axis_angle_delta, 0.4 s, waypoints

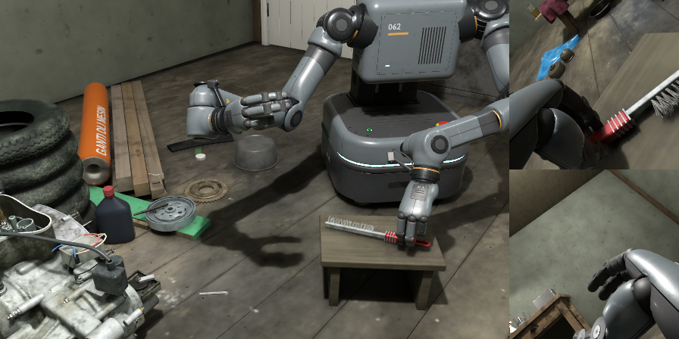R 550 -430 516, 6 99 14, 91 -11 40, 50, tips 17 13 123, 27 80 124, 6 80 124, -13 40 66. L 588 -143 175, 3 4 -100, -86 52 0, 11, tips 17 -34 123, 25 -62 124, 6 -62 124, -14 -43 56. Camera 1438 -526 859, -87 3 -49, 6 100 -4

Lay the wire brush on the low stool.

right position: 0.0 0.0 0.0; thumb: 0.0 0.0 0.0; index: 0.0 0.0 0.0; middle: 0.0 0.0 0.0; ring: 0.0 0.1 -0.1
left position: 0.0 0.0 -0.7; rotation: -0.81 0.57 0.11 0.2; gripper: 0.0; thumb: 0.7 -3.8 -2.0; index: -0.2 1.9 -0.8; middle: 0.0 2.0 -1.0; ring: 0.0 0.0 0.0
